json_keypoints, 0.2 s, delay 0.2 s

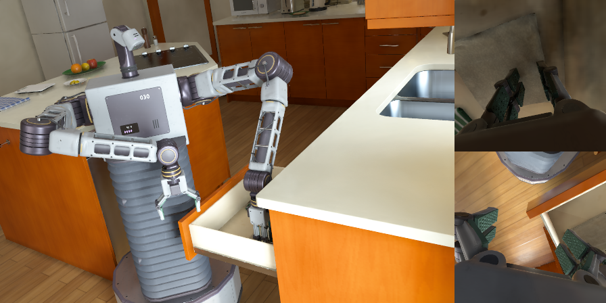R 422 81 761, 0 0 -100, 0 100 0, 112. L 514 348 631, 0 0 -100, 76 -65 0, 36. Camera 1808 94 1546, -91 12 -39, 19 97 -14
{"right": {"points": [422.2, 81.6, 881.4, 422.1, 15.5, 761.5, 422.0, 147.4, 761.3]}, "left": {"points": [514.2, 347.9, 751.3, 535.1, 329.3, 631.3, 492.7, 366.0, 631.4]}}

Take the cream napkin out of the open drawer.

{"right": {"points": [422.0, 81.8, 882.1, 421.9, 15.7, 762.1, 421.8, 147.6, 762.0]}, "left": {"points": [514.3, 347.1, 742.3, 535.1, 328.6, 622.3, 492.8, 365.2, 622.3]}}
